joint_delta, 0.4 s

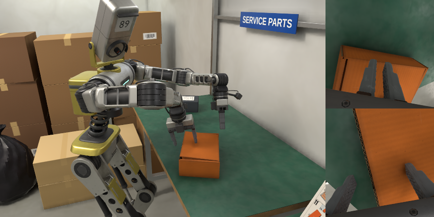R joints 104 26 -116 119 -101 59 3, 380 -40 889, 19 15 -97, 98 4 20, 82. L joints 76 21 -69 77 -98 82 59, 539 30 939, 10 -36 -93, 10 -93 36, 12. Torso joints 390. Base. Camera 521 -1091 1469, -20 91 -37, 98 21 -4

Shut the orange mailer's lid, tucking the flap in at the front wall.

R486498505471547502457499 L435743564727497431582508
